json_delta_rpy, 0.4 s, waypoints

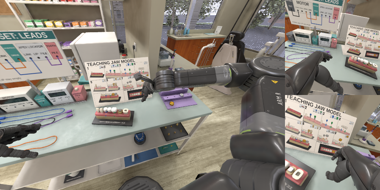R 472 -181 138, 13 30 -94, 95 -32 3, 27, tips 15 18 124, 15 75 125, 6 44 74, -10 40 66, -22 39 59. L 356 266 172, 18 -68 -71, -97 -26 0, 96, tips 15 12 123, 21 -106 124, 4 -106 125, -13 -107 122, -28 -104 102. Base. Head -21 39. Camera 90 -30 512, 70 -27 -66, -35 -94 1

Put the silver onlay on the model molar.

{"right": {"position": {"x": 4.1, "y": -108.8, "z": -0.3}, "rotation": {"roll": 10.9, "pitch": -3.5, "yaw": 3.4}, "grip": 0.22, "thumb": {"thumb_x": -0.1, "thumb_y": 5.9, "thumb_z": -1.0}, "index": {"index_x": 0.0, "index_y": -6.7, "index_z": -1.0}, "middle": {"middle_x": 0.0, "middle_y": 0.0, "middle_z": -1.0}, "ring": {"ring_x": 0.0, "ring_y": 0.0, "ring_z": -2.0}, "little": {"little_x": 0.6, "little_y": 0.1, "little_z": -0.7}}, "left": {"position": {"x": -0.8, "y": -0.4, "z": 0.5}, "rotation": {"roll": 0.1, "pitch": 0.0, "yaw": 0.0}}, "base": {"forward": -0.1, "left": 0.0, "turn_left": 0.0}}
